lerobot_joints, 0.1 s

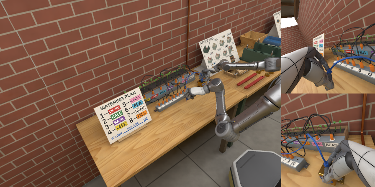R joints 46 23 -48 73 59 -35 50, 757 16 56, -12 72 -68, 99 12 -4, 2, tips 18 38 121, 19 63 123, 7 49 68, -11 46 60. L joints 18 35 -36 113 -25 -103 99, 608 357 126, 42 22 -88, -40 -83 -40, 2, tips 18 -38 122, 19 -63 124, 7 -49 67, -11 -47 60. Torso joints 763. Base. Camera -126 1153 1003, 70 -39 -60, -56 -82 -12
{"right_j1.pos": 45.9, "right_j2.pos": 23.1, "right_j3.pos": -47.7, "right_j4.pos": 73.2, "right_j5.pos": 59.2, "right_j6.pos": -35.4, "right_j7.pos": 50.0, "right_grip.pos": 2, "right_thumb_x.pos": 17.6, "right_thumb_y.pos": 37.5, "right_thumb_z.pos": 121.3, "right_index_x.pos": 18.8, "right_index_y.pos": 62.9, "right_index_z.pos": 123.1, "right_middle_x.pos": 7.1, "right_middle_y.pos": 49.1, "right_middle_z.pos": 67.8, "right_ring_x.pos": -10.7, "right_ring_y.pos": 46.4, "right_ring_z.pos": 59.8, "left_j1.pos": 18.3, "left_j2.pos": 34.7, "left_j3.pos": -36.0, "left_j4.pos": 112.7, "left_j5.pos": -24.7, "left_j6.pos": -102.9, "left_j7.pos": 99.2, "left_grip.pos": 2, "left_thumb_x.pos": 17.6, "left_thumb_y.pos": -37.9, "left_thumb_z.pos": 122.1, "left_index_x.pos": 19.2, "left_index_y.pos": -63.1, "left_index_z.pos": 123.7, "left_middle_x.pos": 7.0, "left_middle_y.pos": -49.1, "left_middle_z.pos": 67.2, "left_ring_x.pos": -10.7, "left_ring_y.pos": -46.9, "left_ring_z.pos": 59.6, "t1.pos": 762.8, "forward.pos": 0.0, "left.pos": 0.0, "turn_left.pos": 0.0}

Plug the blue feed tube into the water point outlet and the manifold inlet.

{"right_j1.pos": 45.9, "right_j2.pos": 23.0, "right_j3.pos": -47.7, "right_j4.pos": 73.3, "right_j5.pos": 58.9, "right_j6.pos": -35.5, "right_j7.pos": 50.2, "right_grip.pos": 4, "right_thumb_x.pos": 17.5, "right_thumb_y.pos": 35.9, "right_thumb_z.pos": 121.3, "right_index_x.pos": 19.8, "right_index_y.pos": 64.4, "right_index_z.pos": 123.1, "right_middle_x.pos": 7.1, "right_middle_y.pos": 49.0, "right_middle_z.pos": 67.9, "right_ring_x.pos": -10.7, "right_ring_y.pos": 46.9, "right_ring_z.pos": 59.8, "left_j1.pos": 18.3, "left_j2.pos": 34.7, "left_j3.pos": -36.0, "left_j4.pos": 112.8, "left_j5.pos": -24.7, "left_j6.pos": -102.9, "left_j7.pos": 99.2, "left_grip.pos": 0, "left_thumb_x.pos": 21.6, "left_thumb_y.pos": -47.9, "left_thumb_z.pos": 118.1, "left_index_x.pos": 20.8, "left_index_y.pos": -54.0, "left_index_z.pos": 119.6, "left_middle_x.pos": 7.1, "left_middle_y.pos": -48.7, "left_middle_z.pos": 67.5, "left_ring_x.pos": -10.7, "left_ring_y.pos": -46.1, "left_ring_z.pos": 60.3, "t1.pos": 762.9, "forward.pos": 0.0, "left.pos": -0.1, "turn_left.pos": 0.0}
